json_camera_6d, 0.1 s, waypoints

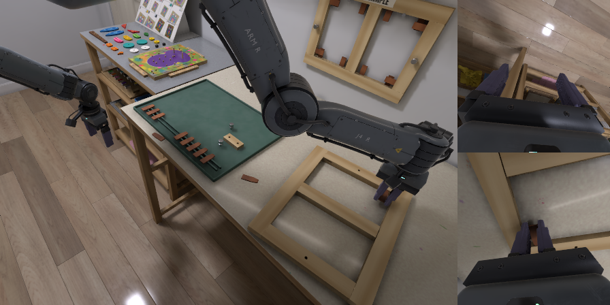R 425 123 717, -6 72 70, -78 -47 42, 18. L -503 -59 1027, -6 72 69, -81 -44 38, 94. Base. Camera 1395, 6 -72 -69
{"right": {"position": [0.425, 0.123, 0.717], "rotation": [-0.625, 0.519, -0.583, -0.779, -0.468, 0.418], "gripper": 0.018}, "left": {"position": [-0.503, -0.059, 1.027], "rotation": [-0.578, 0.543, -0.609, -0.814, -0.437, 0.383], "gripper": 0.094}, "base": [0.000, 0.000, 0.000]}

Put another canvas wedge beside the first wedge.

{"right": {"position": [0.426, 0.130, 0.724], "rotation": [-0.632, 0.512, -0.582, -0.773, -0.478, 0.418], "gripper": 0.017}, "left": {"position": [-0.502, -0.058, 1.028], "rotation": [-0.578, 0.543, -0.609, -0.814, -0.437, 0.383], "gripper": 0.094}, "base": [0.001, 0.000, 0.000]}
